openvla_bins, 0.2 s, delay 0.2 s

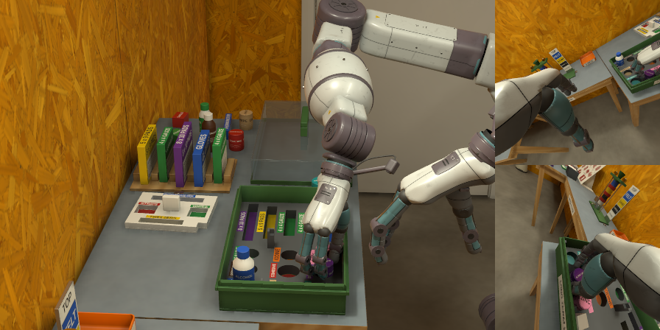R 156 192 1560, 3 90 44, -58 38 -72, 36, tips 22 30 153, 30 86 154, 5 88 154. L 271 123 1194, 2 90 44, 100 -4 3, 119, tips 21 14 152, 30 -130 154, 6 -130 154. Base. Camera 913, -2 -90 -44

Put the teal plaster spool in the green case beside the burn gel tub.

127 112 124 128 130 127 78 128 128 128 128 128 128 128 128 128 128 128 128 128 128 128 255 128 128 128 128 128 128 128 128 128 128 128 128
